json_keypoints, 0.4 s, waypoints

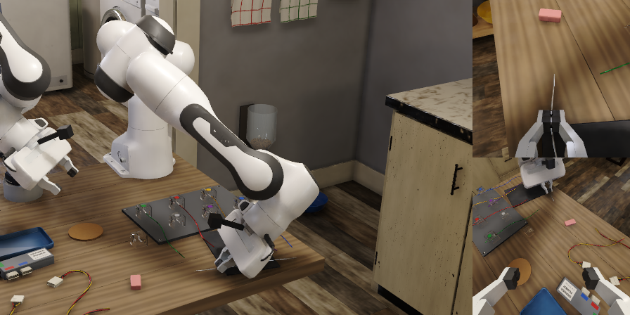R 345 -66 1072, 61 47 -64, 62 -79 1, 80. L 622 166 904, -29 -64 -71, -91 41 0, 1. Camera 1770 -832 1823, -68 61 -40, 65 76 4
{"right": {"points": [272.0, -121.9, 1149.1, 314.0, -26.2, 1071.7, 375.5, -105.0, 1072.3]}, "left": {"points": [657.3, 243.2, 989.2, 612.7, 170.1, 904.4, 631.7, 161.5, 904.5]}}

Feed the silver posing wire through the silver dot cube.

{"right": {"points": [272.0, -122.5, 1148.9, 313.6, -26.5, 1071.8, 375.5, -105.1, 1072.2]}, "left": {"points": [657.2, 244.4, 1021.5, 611.7, 171.8, 936.8, 632.7, 162.3, 936.8]}}
